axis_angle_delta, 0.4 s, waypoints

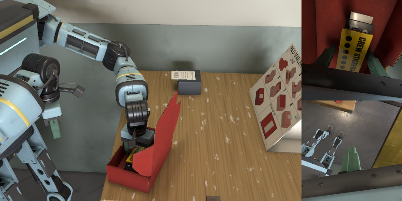R 343 -148 295, 2 -1 -100, 68 -74 2, 0. L 487 90 34, 0 0 -100, -100 2 0, 72. Base. Camera 860 -729 917, -30 76 -58, 93 36 -1

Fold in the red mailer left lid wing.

right position: 0.0 0.0 0.0; rotation: -0.13 0.92 0.36 0.2; gripper: 0.3
left position: 0.0 0.3 5.3; rotation: 0.94 0.24 -0.25 0.1
base: 0.0 0.0 0.0
